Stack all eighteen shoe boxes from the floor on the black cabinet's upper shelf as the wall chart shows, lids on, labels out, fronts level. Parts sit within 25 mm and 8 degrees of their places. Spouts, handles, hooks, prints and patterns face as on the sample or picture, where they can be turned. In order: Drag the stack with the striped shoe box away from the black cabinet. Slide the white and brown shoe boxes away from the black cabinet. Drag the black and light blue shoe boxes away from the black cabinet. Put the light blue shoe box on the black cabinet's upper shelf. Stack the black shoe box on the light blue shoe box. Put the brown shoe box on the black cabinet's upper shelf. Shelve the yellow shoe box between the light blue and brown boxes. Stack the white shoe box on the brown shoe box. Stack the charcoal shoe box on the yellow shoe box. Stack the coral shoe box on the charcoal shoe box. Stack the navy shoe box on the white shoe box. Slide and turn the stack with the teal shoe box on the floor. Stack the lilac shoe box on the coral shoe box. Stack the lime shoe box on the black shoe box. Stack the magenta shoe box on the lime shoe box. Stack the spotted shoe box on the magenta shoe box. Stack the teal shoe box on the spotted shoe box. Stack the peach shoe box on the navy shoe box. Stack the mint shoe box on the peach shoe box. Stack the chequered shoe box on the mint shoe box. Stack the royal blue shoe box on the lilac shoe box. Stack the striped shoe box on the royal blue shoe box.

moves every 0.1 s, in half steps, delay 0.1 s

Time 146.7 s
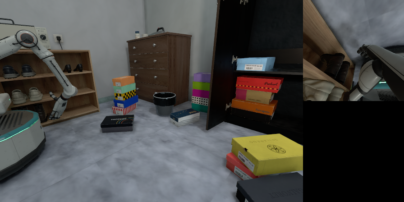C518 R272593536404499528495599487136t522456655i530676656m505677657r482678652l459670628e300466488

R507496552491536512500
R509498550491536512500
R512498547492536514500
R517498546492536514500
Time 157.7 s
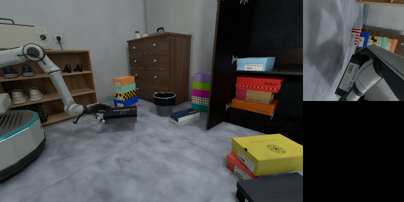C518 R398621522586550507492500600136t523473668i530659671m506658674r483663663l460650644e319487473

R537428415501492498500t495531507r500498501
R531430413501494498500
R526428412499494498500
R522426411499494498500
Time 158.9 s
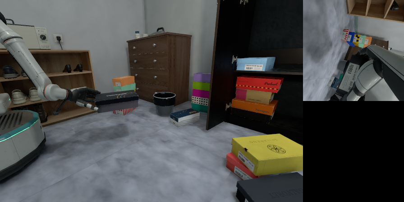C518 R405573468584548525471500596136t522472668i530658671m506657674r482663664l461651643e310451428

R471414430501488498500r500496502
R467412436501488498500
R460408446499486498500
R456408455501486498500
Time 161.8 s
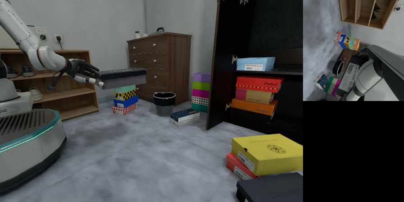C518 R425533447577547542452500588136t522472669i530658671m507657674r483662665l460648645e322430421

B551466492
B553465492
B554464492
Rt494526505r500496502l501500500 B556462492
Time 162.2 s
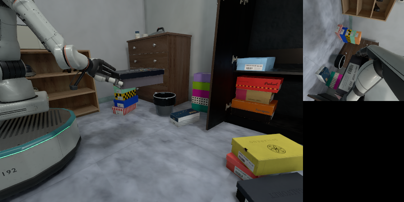C518 R452533445578547541454500589136t522472669i530658671m506657674r483662665l460648645e348430422

B558461491
B560460491
B560460491
B561459491
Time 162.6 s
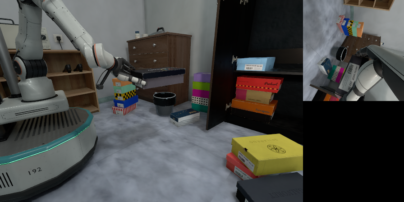C518 R483533442579547539456500590136t522473669i530658671m506657674r483662665l460648645e378430422

B562459491
B562459491
Ri499474507m499481503r501495502l500499501 B563458490
B562458490
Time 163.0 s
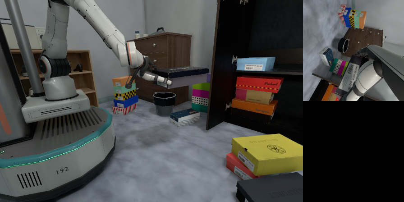C518 R515533438580547536459500591136t522473669i530658671m506657674r483662665l460648645e411430421

B561459491
B561459491
B560459491
B560459491
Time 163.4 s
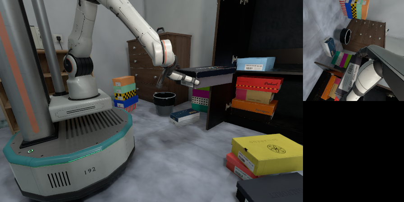C518 R548533433581547534461500592136t522473669i530658671m506657675r483662665l460647646e443430419

B559461491
Rl501498501 B558462491
B556463492
B553464493
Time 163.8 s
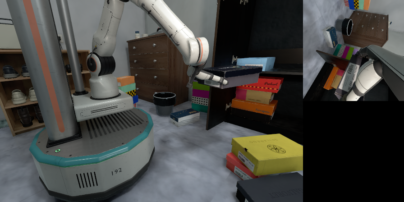C518 R579533428582547532464500593136t522473669i530658671m506657675r483662665l460647646e473430416

B551466492
B548468492
B545470493
B544471494
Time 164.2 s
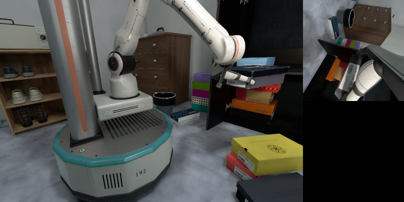C518 R606533422583547530466500594136t522473669i530658671m506657675r483662665l460646646e500430413

B540473494
B537475494
B534477495
B531480496
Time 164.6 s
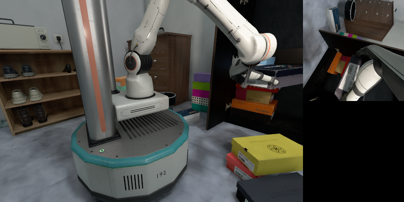C518 R627533417583547528468500595136t522473669i530658671m506657675r483662665l460646646e521430410

B527482496
B523484496
B519487497
B516490498
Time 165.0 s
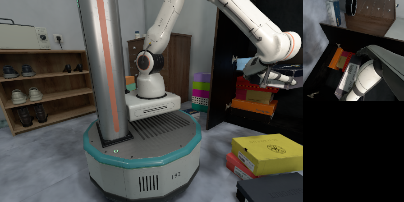C518 R641533414584547527469500595136t522473669i530658671m506657675r483662665l460646646e535430408

Ri500474507r500496502l501498501 B512492498
B508494499
B505497499
hold
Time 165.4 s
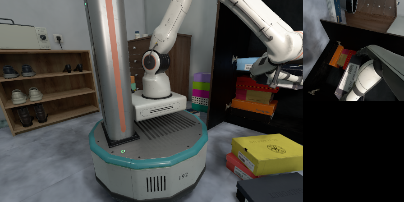C518 R648533412584547527469500595136t522473669i530658671m506657675r483662665l460645647e542430407

hold
hold
R492482508500496498500
R486466516500492498500
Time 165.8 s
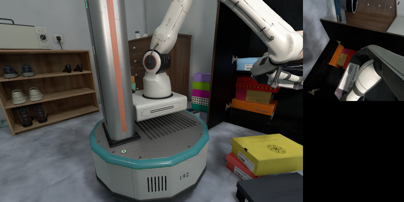C518 R648533412584547527470500595136t522473669i530658671m506657675r483662665l460645647e542430407

R477448527500488498500
R473438539502484498500
R470430553502480498500
R470428563502478498500
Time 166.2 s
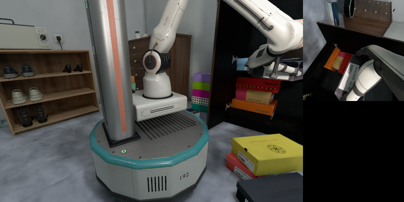C518 R644523418582546534462500592136t522473669i530658671m506657675r483662665l460645647e537426411

R472428573502478498500
R476432579502478498500
R477438583502480498500
R477440583502480496500
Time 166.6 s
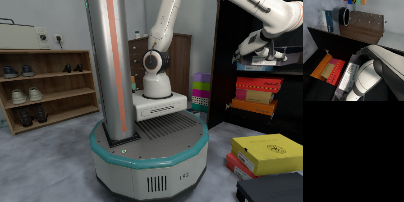C518 R637508434576546546448500585136t522473669i530658671m506657675r483662665l460645647e529422419

R476446579502480498500
R480452569504484498500
R484462556504488498500r500496501l502498501
R487474540504490498500
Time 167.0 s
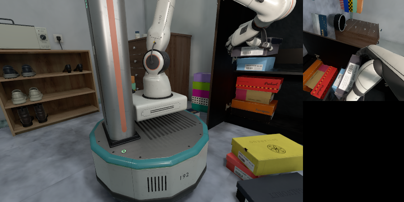C518 R632496451570545556438501578136t522473669i530658671m506657675r483662665l460645647e522420424

R491486522502494498500
Ri500473507r500498501
hold
hold
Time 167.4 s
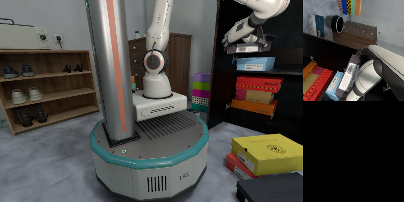C518 R630493457568544559434501575136t522473669i530658671m506657675r482662664l461645647e521420426

hold
hold
R500500500
hold
hold
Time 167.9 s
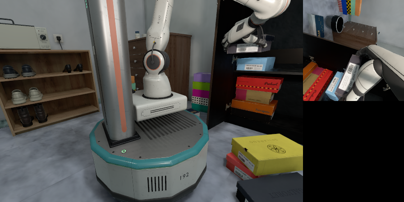C518 R631493457568544559434500575136t522473669i530658671m506657675r482662664l461645647e521420426

hold
R504498506
R512498512500502500500
R519500519500502502500
R525500525500502502500t495526505r501498501l501497501
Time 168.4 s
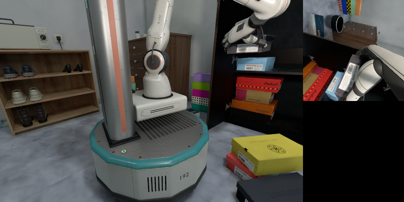C518 R632493458568544559434501576136t522473669i530658671m506657675r482662664l461645647e522420426

R533502531500502500500
R539502537
R545504541500502498500
R549506543
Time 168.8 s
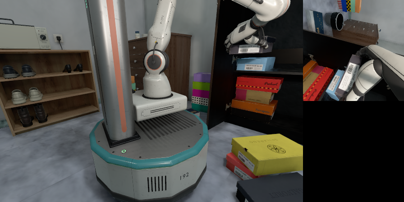C518 R639494465568546557435500576136t522473669i531658671m507657675r483663664l460643648e526421426

R549506543
R549506543502500498500r500497501l501500500
R549504543
R549506543
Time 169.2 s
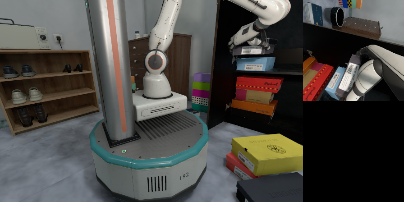C518 R650496474568546557436500577136t522473669i531658671m507657675r483662664l460643647e535423427

R549504543
R549504543
R547504541
R545504541
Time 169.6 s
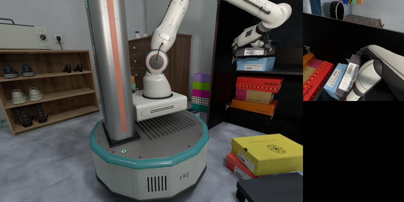C518 R661498484568546557436500577136t522473669i531658671m507657675r483662664l460644647e545427429

R543504539
R539502535
R535502531
R531500527
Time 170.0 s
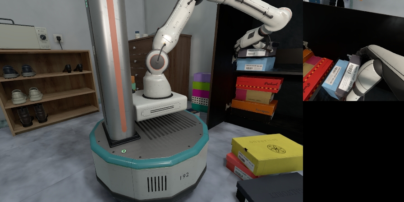C518 R671500493568546557436500577136t522473669i531658671m507657675r483662664l460644647e553432432

R525502523
R519504519
R514502512
R510502508
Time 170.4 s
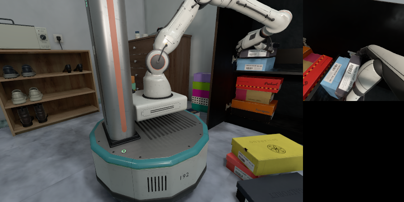C518 R677501498568546557436500577136t522473669i531658671m507657675r483662664l460644647e558436434

hold
hold
hold
hold
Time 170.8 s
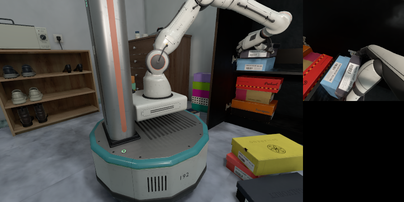C518 R678501499568546557436500577136t522473669i531658671m507657675r483662664l460644647e559437434

hold
R498502500
R498508500
R500510500
R500508500
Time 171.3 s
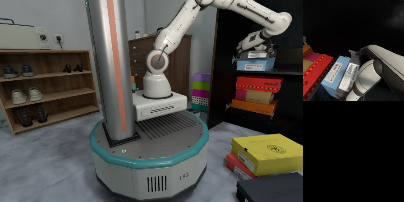C518 R678503499568546557436500577136t522473669i531658671m507657675r483662664l460644647e559437434

R498508500
R498508500
R498510498
R498498500
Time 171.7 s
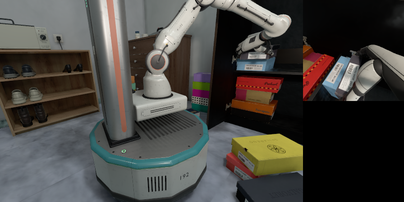C518 R678505499569545557436500577136t522473669i530658671m506657675r483662664l460644647e560437434

R500494500t496526505i499473507r500498501l503499500
hold
hold
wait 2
R500498500500500500500t497525506i499477507m499484503l502498501
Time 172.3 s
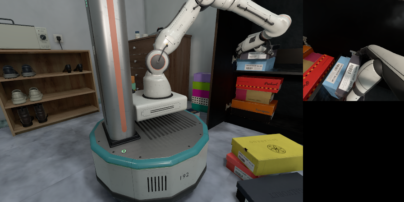C518 R678504499568546557436500577136t522473669i530658671m506657675r483663664l460644647e560437434

Rt497509503i500490504m499493502r500499500l501500500
Rt500499500i500500499m500500499r500501500l500501500
Rt500499499i500500499m500501499r500501499l500501499
Rt500499498i500500499m500501498r500502499l501502499
Rt496500499i500501500m500501499r500502498l501503498
Rt500498498i500503498m500503497r500504496l501506496
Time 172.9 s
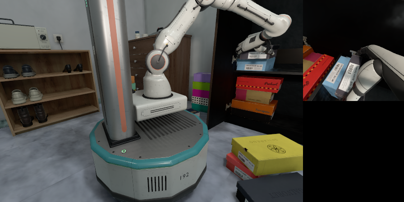C518 R678504499568546557436500577136t522469667i531661669m506660673r483665663l460645646e560437434

Rt506491494i499509492m500511490r500508492l501515489
Rt502486489i499515485m499516484r500511490l500521483
Rt497488488i500513488m499511489r499514488l499525476
Rt496495493i500506494m500506494r499508493l498515485
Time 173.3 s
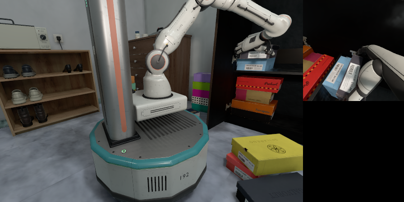C518 R678505499568546557436500577136t526462663i530671661m506671663r483674654l460661635e560437434

Ri500501500r500502498l499505496
Rt501500499m500501499r500497503l501498503
R496498496r500496504
R492498494
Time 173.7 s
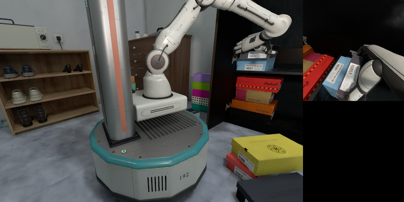C518 R678505499568546557436500577136t521457655i530677656m506677657r482680649l458674622e560437434

R484498486r500499501
R477498479
R471498473
R467498471t500501502i500498502m500499502r500499501l501498503
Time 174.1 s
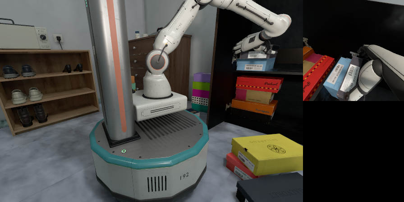C518 R675505497568545557436500577136t521456655i530677656m506677657r482678651l458673624e558435433

R471498473500496502500t500505507i500492507m500493507r500493507l502492508
R479498477t500512510i500487511m500488511r500488511l502489511
R487500482500494500500t500512508i500487510m500487510r500488510l501491509
R492498488500494500500t500508505i500487509m500487509r500487509l500490508
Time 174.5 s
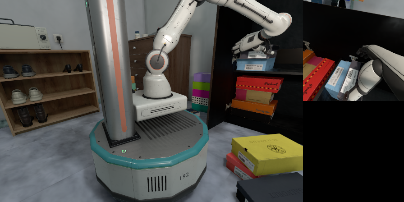C518 R669504491567545558435500576136t521462661i530669663m506671664r482671658l460666632e554433431

R496498492500494500500i500488508m500487508r500488508l500488509
R496498492500492500500t500502501i500489507m500488507r500489508l500489508
R496498490500492500500t500502501i500488506m500488505r500489505l501490507
R496500490500494500500t500504503i500488504m500489503r500487503l501490506
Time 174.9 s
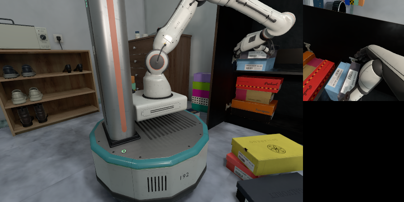C518 R668504489565545562431500572136t521471667i530654674m506654675r482655670l460652643e555434430

R496498492502494500500t500508505i500489502m500490501r500488501l500491505
R496498492502494498500t500510506i500491500m500489500r500489500l500494503
R498498494500494500500t500511506i500490500m500488500r500488500l500492504
R500498496500496500500t500512504i500490500m500489500r500489500l500492504
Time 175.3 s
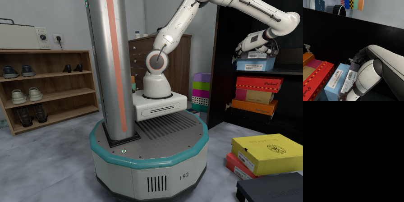C518 R667504487562544565428500569136t521479672i530638678m506639678r483640673l460640650e557435429

R504498500500498500500t500511502i500495500m500495500r500494500
R504496502t500510501i500497500m500497500
R504496506t500512500r500499500
R506496506t500503501i500498500
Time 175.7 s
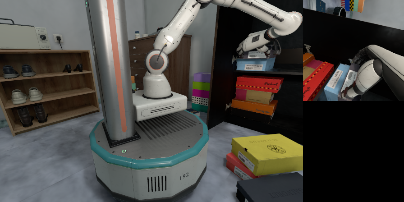C518 R668504487560544566426500567114t521494676i530630678m506630678r483630672l461630654e559436429

R508496508t500513502i500492500m500495500
R508496508t500504500i500499500m500499500
R510498510t500500499i500502500m500501500
R512498514t500498499
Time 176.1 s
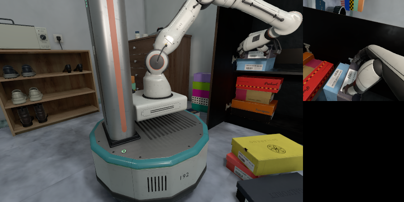C518 R670504488560544566426500567097t521506678i530624678m506626678r483629672l461630654e560437429

R513498518t500505500i500497500m500499500
R515498520t501518501i500490501m500495500
R517498525t500501500i500501500m500501500
R519498531t500495499m500502500
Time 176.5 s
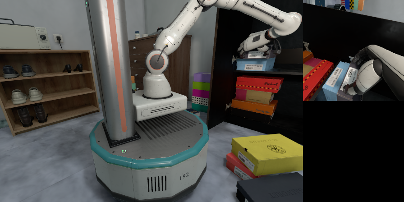C518 R673504492560545566426500567093t521510677i530623678m506626678r483629672l461630654e562439430

R521496539t499490499
R523498545t500496499
R523498547t500499500
R525498545
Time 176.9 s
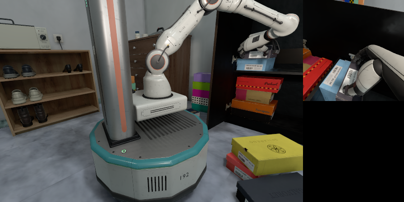C518 R678504501560545566426500567101t521504677i530628678m506628678r483629672l461630654e566443434

R521498541
R517498537
R513498528
R509496520
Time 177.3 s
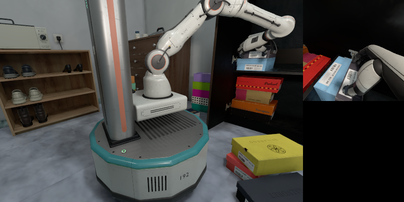C518 R683504510560545566426500567101t521504677i530628678m506628678r483629672l461630654e570447437

R506496512
R504498508
R502500504
R500498502
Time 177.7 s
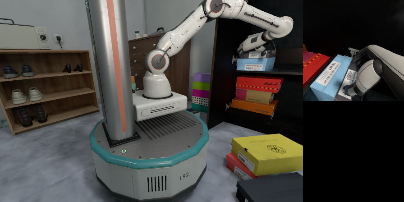C518 R685504513560545566426500567101t521505677i530628678m506628678r483629672l461630654e572449439

hold
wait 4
R498496498
hold
hold
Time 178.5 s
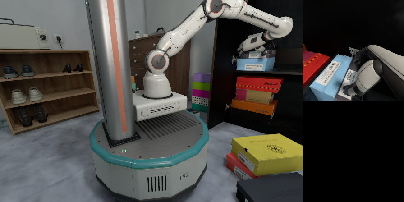C518 R685504513560544566426500567101t521505677i530628678m506628678r483629672l461630654e572449439

hold
R488498492
R477498479
R465498469
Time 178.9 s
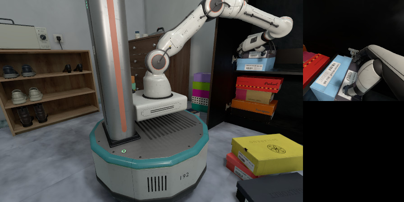C518 R683504512560544566426500567101t521505677i530628678m506628678r483629672l461630654e571448439

R461498467
R465498469
R471498475
R482500485
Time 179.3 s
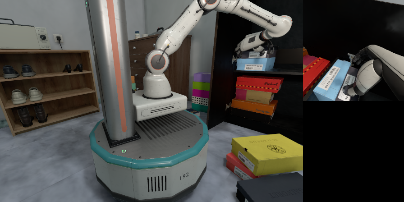C518 R676504505561544566426500568101t521505677i530628678m506628678r483629672l461630654e565441436

R494498496
hold
hold
R496510488494498500500t500498500i500503500m500503500r500503500l500504499
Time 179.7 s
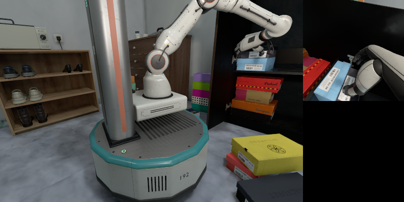C518 R674504504560544566426500567101t521505677i530628678m506628678r483629672l461630654e563440435

R495522472488496500500t500492500i500509500m500509500r500508500l500508497
R491534456482496499500t500487500i500514500m500514500r500513500l500511495
R490544444478496499500t500484499i500514500m500516500r500512500l500513494
R488552434474494499500t500484496i500515496m500516498r500516498l500512493
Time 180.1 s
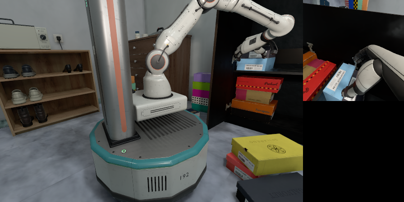C518 R673510497559550563424507565125t521493677i530641678m506640678r483640673l461640650e563440434

R486556426470494501500t500484493i500515493m500516494r500518494l500512493
R482558421470494503500t500483491i500512492m500515491r500517492l499516489
R480556421470494503500t500484491i500514491m500513491r500516490l500513491
R480556419472494505500t496490494i500512492m500510493
